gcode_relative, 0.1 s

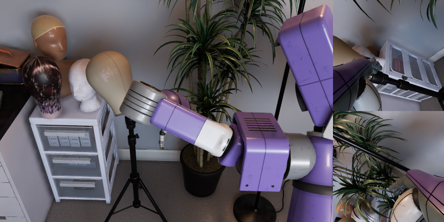R 439 -73 1058, 5 100 -6, 94 -7 -33, 96, tips 15 -12 123, 21 106 124, 4 106 125, -13 107 122. L 422 473 788, -7 47 -88, -92 -38 -13, 96, tips 15 37 106, 21 -130 107, 4 -131 108, -12 -131 105. Camera -469 408 1574, 80 1 -60, 2 -100 1

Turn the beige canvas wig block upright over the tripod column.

T2 G91 G1 X-3.8 Y2.2 Z0.7 A-2.9 B-1.5 C2.3 S96.0
